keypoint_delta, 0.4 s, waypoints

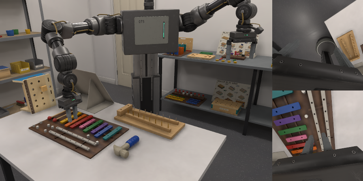R -335 520 982, -1 100 0, -56 0 -83, 26. L 498 242 1049, 0 100 0, -99 0 -14, 110. Base. Camera 643, -1 36 93, 100 3 0

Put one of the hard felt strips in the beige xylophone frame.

R497595501502500499501500500 L500500500 B500500500
